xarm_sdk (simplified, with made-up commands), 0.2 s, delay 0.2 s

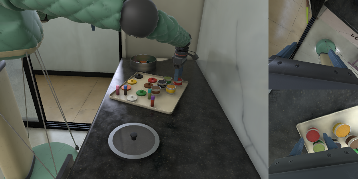R 885 -155 62, 0 0 -100, -69 -73 0, 66. L 456 451 242, 0 0 -100, 0 -100 0, 110. Base. Camera 393 -1066 515, 22 85 -47, 97 -24 0
right.set_servo_cartesian([884.7, -155.2, 61.8, -179.9, 0.0, -43.5])
right.set_gripper_position(507)
left.set_servo_cartesian([456.1, 451.4, 241.8, 179.9, 0.1, 0.0])
left.set_gripper_position(850)
base.move(0.0, 0.0, 0.0)

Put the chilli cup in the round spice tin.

right.set_servo_cartesian([886.1, -155.3, 41.1, -179.9, 0.0, -43.5])
left.set_servo_cartesian([456.1, 451.4, 241.7, 180.0, 0.2, 0.0])
base.move(0.0, 0.2, 0.0)
